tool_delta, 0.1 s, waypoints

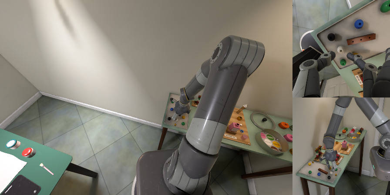R 252 823 470, 0 100 0, 73 0 68, 33, tips 0 -30 176, 30 124 157, 0 27 178, -30 124 157. Base. Camera 895, 0 78 63, 100 0 0

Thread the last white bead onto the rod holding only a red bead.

R499500524500499499499t500500500i500500501m500499500r500500500 B501500500
